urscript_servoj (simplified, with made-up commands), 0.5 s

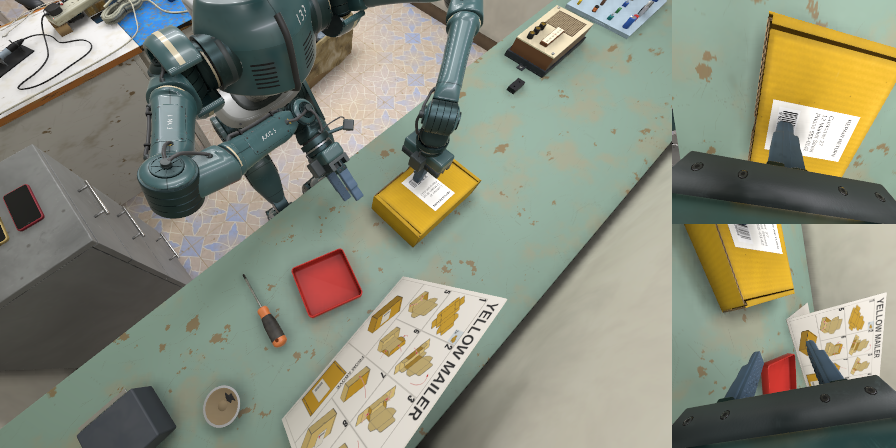R joints 103 30 -110 135 35 -91 23, 445 -81 939, 83 1 -56, 56 -1 83, 60. L joints 110 24 -119 89 -71 70 -33, 502 106 885, 3 -1 -100, 100 0 3, 0. Torso joints 316. Base. Camera 693 -333 1576, -31 25 -92, 66 75 -2
right: servoj([1.7933, 0.5151, -1.9189, 2.3591, 0.6075, -1.5863, 0.3936])
right: rq_move(115)
left: servoj([1.9281, 0.4143, -2.0756, 1.5539, -1.2393, 1.2200, -0.5693])
left: rq_move(255)
set_torso([0.316])
set_base([0.000, 0.000, 0.0000])

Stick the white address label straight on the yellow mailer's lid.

right: servoj([1.7958, 0.5186, -1.9175, 2.3581, 0.6090, -1.5832, 0.3898])
left: servoj([1.9596, 0.4286, -2.0587, 1.5655, -1.2217, 1.2525, -0.5727])
left: rq_move(162)
set_base([0.000, 0.000, -0.0002])
